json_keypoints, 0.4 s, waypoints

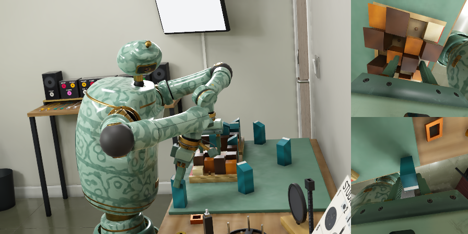R 312 -308 97, -34 1 -94, -5 -100 0, 37. L 381 -4 91, 2 -1 -100, -100 -1 -2, 54. Base. Camera 608 -1713 638, -19 95 -23, 98 17 -10
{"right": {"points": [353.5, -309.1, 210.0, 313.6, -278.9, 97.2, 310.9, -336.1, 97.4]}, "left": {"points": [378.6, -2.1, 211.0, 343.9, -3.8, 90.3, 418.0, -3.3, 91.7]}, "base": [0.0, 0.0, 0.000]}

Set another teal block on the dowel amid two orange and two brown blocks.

{"right": {"points": [354.0, -306.1, 225.2, 312.5, -282.7, 112.5, 312.6, -330.1, 112.6]}, "left": {"points": [378.9, -1.7, 233.8, 344.3, -3.4, 113.1, 418.4, -2.6, 114.6]}, "base": [0.0, -0.1, 0.000]}
